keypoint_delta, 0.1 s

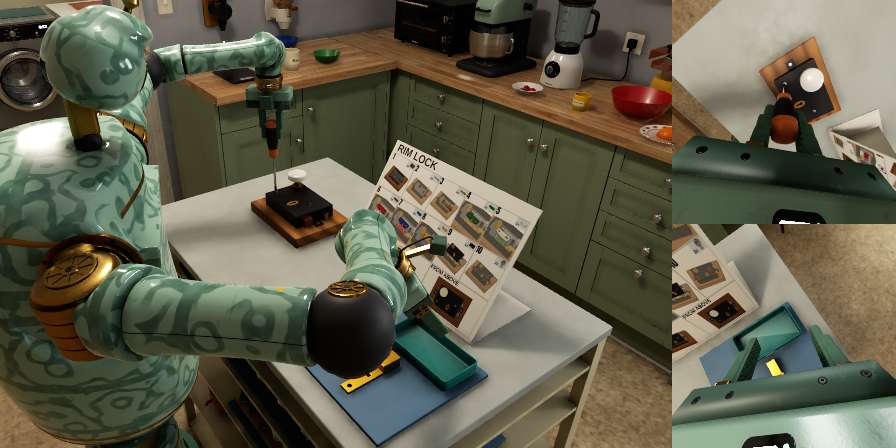R 162 624 738, 56 81 16, 26 1 -97, 70. L -164 556 1372, 0 100 -1, 99 0 -13, 28. Base. Camera 797, 0 52 86, 100 0 0

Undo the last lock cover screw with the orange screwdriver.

R500500500 L501501502467499494530499504 B500500500
